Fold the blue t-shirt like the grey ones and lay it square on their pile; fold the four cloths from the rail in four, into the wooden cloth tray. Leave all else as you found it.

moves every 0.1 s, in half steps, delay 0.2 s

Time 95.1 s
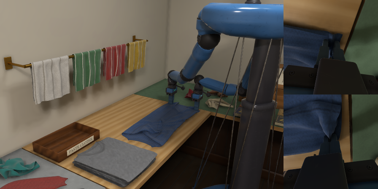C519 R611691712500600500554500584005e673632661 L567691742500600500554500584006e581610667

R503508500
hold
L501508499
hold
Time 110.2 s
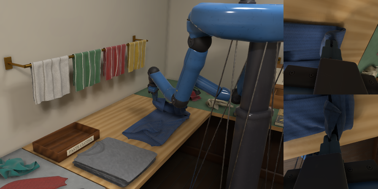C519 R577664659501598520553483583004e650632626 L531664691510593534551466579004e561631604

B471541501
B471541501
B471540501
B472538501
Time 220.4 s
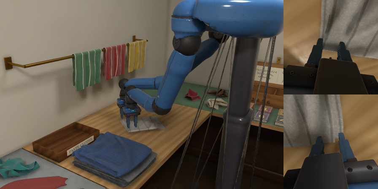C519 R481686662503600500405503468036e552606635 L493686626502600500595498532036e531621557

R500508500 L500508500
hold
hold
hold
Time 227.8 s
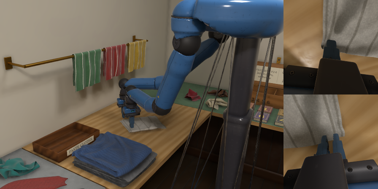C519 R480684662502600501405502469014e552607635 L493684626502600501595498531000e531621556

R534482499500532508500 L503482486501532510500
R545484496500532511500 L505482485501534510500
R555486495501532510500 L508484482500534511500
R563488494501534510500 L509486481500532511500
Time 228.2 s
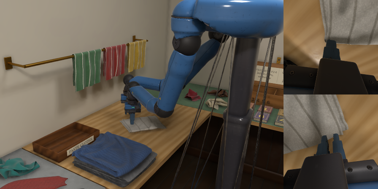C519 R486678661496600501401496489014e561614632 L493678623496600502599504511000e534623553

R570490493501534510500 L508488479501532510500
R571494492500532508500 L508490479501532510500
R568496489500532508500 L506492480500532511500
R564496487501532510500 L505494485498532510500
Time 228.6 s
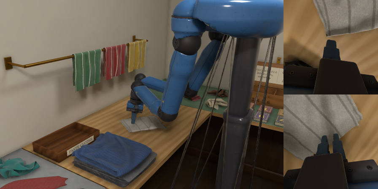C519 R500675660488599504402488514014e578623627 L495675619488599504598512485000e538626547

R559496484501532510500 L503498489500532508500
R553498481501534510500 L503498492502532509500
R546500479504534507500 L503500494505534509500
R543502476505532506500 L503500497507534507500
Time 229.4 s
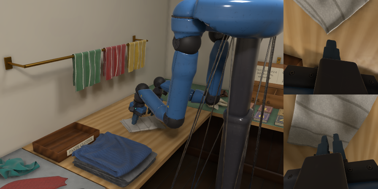C519 R523675651480596517424474559014e608630614 L496674615480597517576526441000e544629536

R535508462507532505500 L501506501507534505500
R533508459507532507500 L501508499507532505500
R531508457505534506500 L501510499507532507500
R532510455505534506500 L503510500507534507500
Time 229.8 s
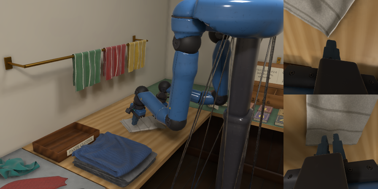C519 R531676643482595527442468575014e618629612 L497676615483595527558532425000e546629531

R530514453505534506500 L503512500507534505500
R526514451504532504500 L501512501507530505500
R521512458503526503500 L501512501504526504500
R514510471503518503500 L501510501503518503500
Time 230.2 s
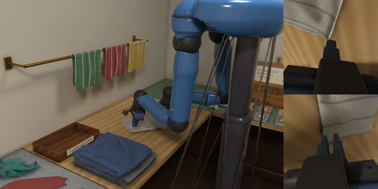C519 R538679633486592536464462585014e626628614 L497678615487592536536538415000e548629527

R508504485501510501500 L500504500503508503500
hold
L500500500500500500500
hold
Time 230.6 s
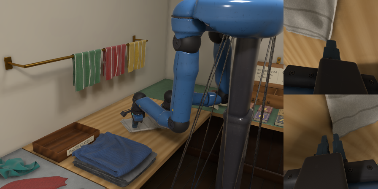C519 R541680627489591539475459588014e626628617 L497680615489591539525541412000e548629526

R499500501500500500518 L501500501499500499532
R495502507497498500500 L500500503
R494502514494496497500 L498502507494498497500
R493504522490494495500 L498506510490494495500
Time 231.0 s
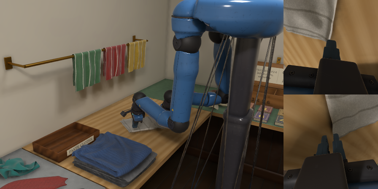C519 R540680628489592539475460588014e626628617 L497680616489592539525540412000e548629527

R492508527489494497500 L498508513489492497500
R493512525489492497500 L497512511487492495500
R492514521487492495500 L497512511487492495500
R494516517487492495500 L498516507486492497500
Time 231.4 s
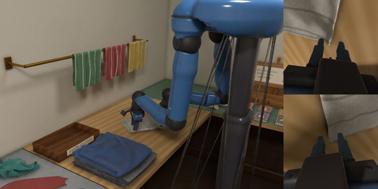C519 R539682633490594531470467590032e625628614 L497682618490594532530533411032e546629531

R495516513487494495500 L498518507487494495500
R497520508489496497500 L498520507487498495500
R498524507492498497500 L500524506489500497500
R500522503492500497500 L500522503492500497500
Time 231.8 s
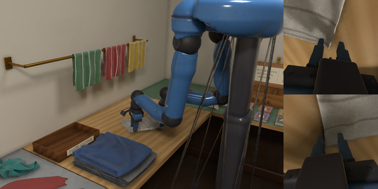C519 R538685636492597521464477591032e622629612 L496685620492597522535523409032e542628537

R500518500 L499516501
R500510500497500500500 L500508500499500499500
hold
hold
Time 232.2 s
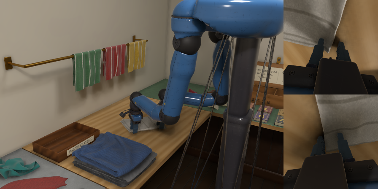C519 R537690637494598516464482591032e620629612 L496690621494598516536518408032e540627542

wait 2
L501500501
L500500503
hold
L500500500
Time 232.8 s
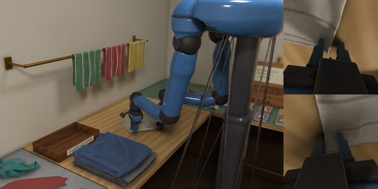C519 R537690637493599516464483592032e620629612 L496690621494598516536517408032e540627542

hold
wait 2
R500502500 L500502500
R500504500
R499504501
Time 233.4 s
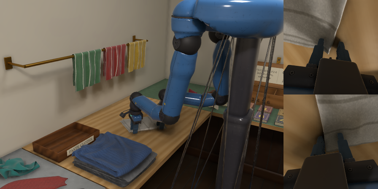C519 R537690637493599516464483592032e620629612 L496690621494598516536517408032e539627542

R500504503 L500502500
R501504501
hold
R500504500 L500500503
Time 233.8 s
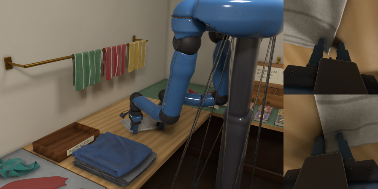C519 R537691637493599516464483592032e619629612 L496691621494598516536517408032e539627542

hold
L500500500
hold
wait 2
R501504501500500500468 L500500500500500500468
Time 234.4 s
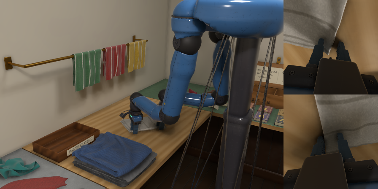C519 R537691637494599516464483592032e619629612 L496691621494598516536517408032e539627542

hold
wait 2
R500504500
hold
L500502500
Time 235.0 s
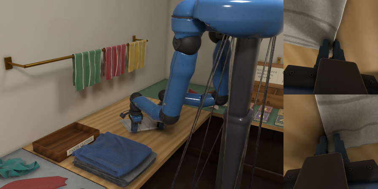C519 R537691637494599516464483592012e619629612 L496691621494598517536517408007e539627542

hold
L499502501
hold
L500504500
R503504500
L500502500
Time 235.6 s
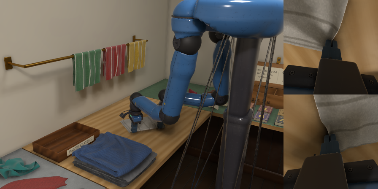C519 R537691637493598516464482592002e619629612 L496691621494598517536518408003e539627542

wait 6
L500504500
hold
hold
R503496503501500499500 L500496503
R500488506 L497486506501500501500
R497476508503500500500 L495474510
R497466511504500502500 L494468511504498502500
R497464511507500502500 L495464513506498503500
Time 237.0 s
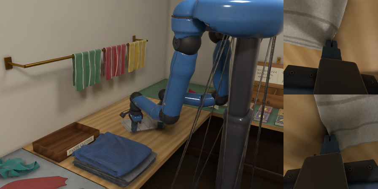C519 R537690638494598517464482591002e619629612 L496690622494598517536518408003e539627542

R497464511 L494464511506500503500
R495464513504500502500 L494464511504500502500
R495464513506500503500 L494464511504500502500
R495464513507500502500 L495464513506500503500
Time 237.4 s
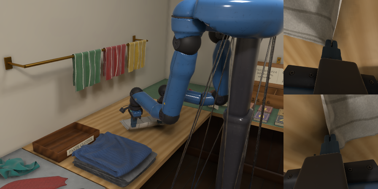C519 R536682640492598520464478591002e619629612 L495682624492598520536522409003e539627543

R497466511506500500500 L494466511
R498472510 L495472510504500502500
R498480507503500500500 L497480506
R498488504 L499490501
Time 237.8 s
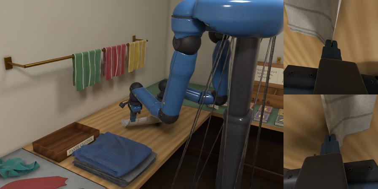C519 R535674643491597524464474590002e618629612 L494674627491597523536525410003e539626544

hold
hold
hold
R498490507503502500500 L497490506503500503500
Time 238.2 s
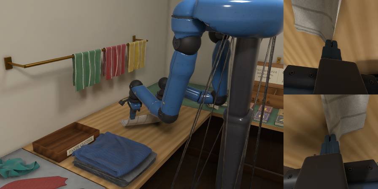C519 R535671644491596525464473589002e617629612 L493671628490596525535527410003e538626544

R495478515506502503500 L495476513506500503500
R492464524508500503500 L491464519507498502500
R489456529508500503500 L489456526508498503500
R487452533510500505500 L487452531510500505500
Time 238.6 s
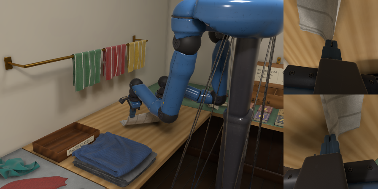C519 R534668646490595528465470589002e617629612 L493668629489596527535529411003e538626545

R487452533511500503500 L486454529510500505500
R489454529511500503500 L486454529510500505500
R489454529511500503500 L487452531511500506500
R489454529511500503500 L487454531511500506500
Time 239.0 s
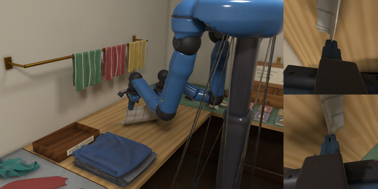C519 R531658653487593535466463586002e613629613 L490658636487593534535537414003e536625548

R489454529513502505500 L486454532510500505500
R489454526514504506500 L485454533513504505500
R490454528515506505500 L486454535517506506500
R490454528517508504500 L486456535517506506500
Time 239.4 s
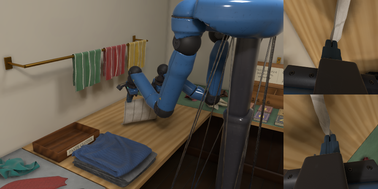C519 R529648660484589543468454583002e608630614 L487647643483589542533545417003e534623553

R489454526518508505500 L484454536517508506500
R489456526517508506500 L484456539518508508500
R491458525517508506500 L484458536517508506500
R494466520515506505500 L487464531514506503500
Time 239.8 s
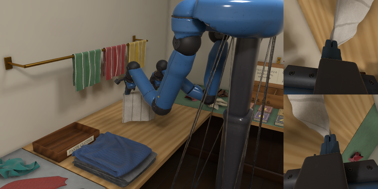C519 R526638666483582554475443578002e604629615 L484638651482583554526556421003e531621556

R495476513511504503500 L492476521511504503500
R498488507 L495488510
hold
L500498500
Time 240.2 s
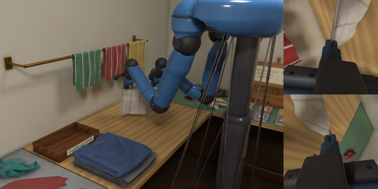C519 R525631669483577562480436574002e600629616 L481631657483577562521564426003e529620559

hold
hold
B498501497
B492503488
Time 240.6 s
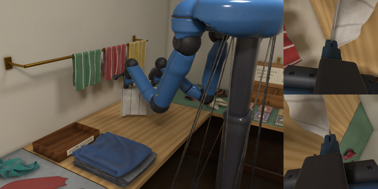C519 R525631669483576562480436574002e600629616 L481631657483577562521564426003e529620559

B484506476
B477509464
B471512454
R506494495 B465515444
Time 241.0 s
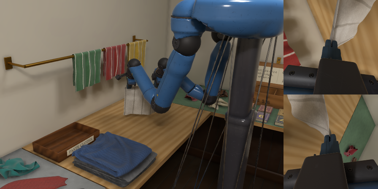C519 R533632670486577563483436575002e605629613 L489632660486577562517564425003e531620559

B460517437
B456519431
B454520427
B453521424
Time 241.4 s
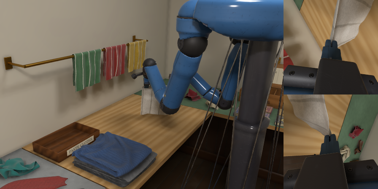C519 R564631664497577564497436577002e622629597 L519631662497577564503564423003e541620556

B454521424
B455520427
B457518431
B460517436
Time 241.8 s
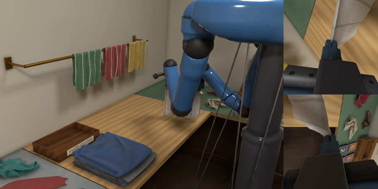C519 R601631648512576563515436575002e642629571 L557631657512577563486564425003e553620549

B465515444
B471512454
B478509464
B485506476
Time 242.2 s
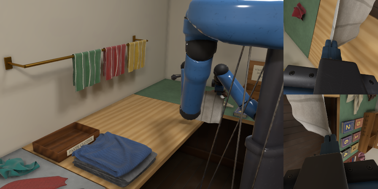C519 R627631630524576560528435571002e654629545 L585631647523577560472564429003e563620541

B492503488
hold
hold
hold
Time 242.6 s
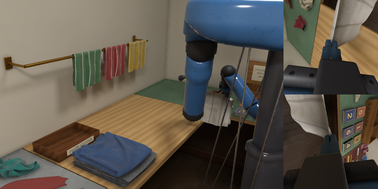C519 R635631623527576559533435569002e657629534 L594631642527576558468564431003e566620537

hold
hold
hold
hold
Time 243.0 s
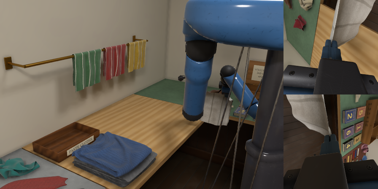C519 R635631624527576558533436569002e657629534 L594631643527577558468564430003e566620537

hold
hold
R491500519 L492500521
R479500539500502500500 L483498543500502500500
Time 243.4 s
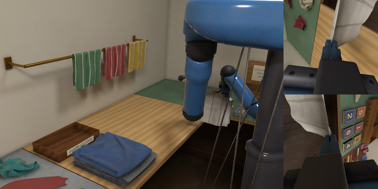C519 R635631624527576558533435569002e657629534 L594631643527577558468564431003e566620537

R467500558501504499500 L471500565500504500500
R459500571501504499500 L463502581501504499500
R455502572500504500500 L459502582501504499500
R455504563500504500500 L460502572503504500500
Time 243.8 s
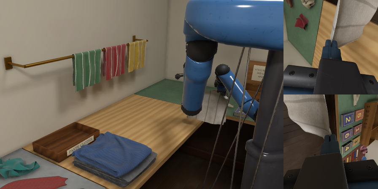C519 R629631633529576558534435568002e652628541 L590631654528577558467564431003e565616544

R457502553503504500500 L462502562503504500500
R460502545503504500500 L462502554503504500500
R462504538 L464502547503504500500
R462506535501504501500 L467506541501504501500
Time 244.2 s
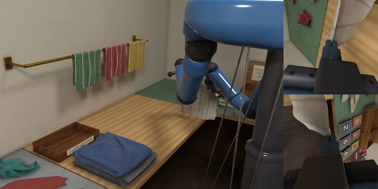C519 R620632647532576557536435567002e643623554 L581632670531576557465565433003e561607557

R466508531503504500500 L467508536501504501500
R468508527501504499500 L472508531501504499500
R472508520500504500500 L474508524501504499500
R475508515500504500500 L477508519503504500500
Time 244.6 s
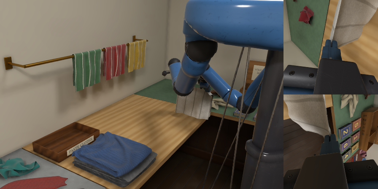C519 R612634655534575557537434565002e637619561 L574634679533575557463566435003e557599565

R481510509503504500500 L482510513503506500500
R486512508503504500500 L487510509
R489516502500504500500 L489514502499502501500
R490520495499502501500 L490520495499502501500
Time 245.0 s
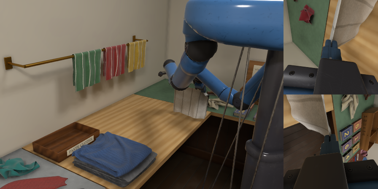C519 R607636658536574557539433563002e633616565 L569636683536574556461567437003e554593569

R487532482497500503500 L488532484499502501500
R483544470 L483544472
R480546464499500501500 L479546465497500503500
R480546464497500503500 L477546464
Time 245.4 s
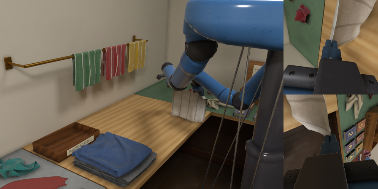C519 R604642657536576555541434564002e632616564 L567642681536575555459566437003e553593569

R480544467 L479544465497500503500
R481542468497500500500 L481542468
R481542468497500500500 L481540471
R479540468497500503500 L480540469499500501500
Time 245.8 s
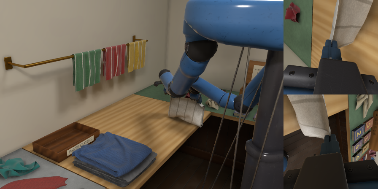C519 R600652649535577554542436564002e633618559 L562652673535577553458564435003e551600563

R480538467 L479540468
R480540467 L480540467499500501500
R480540467499500501500 L479540465
R480536467 L479538468499500501500
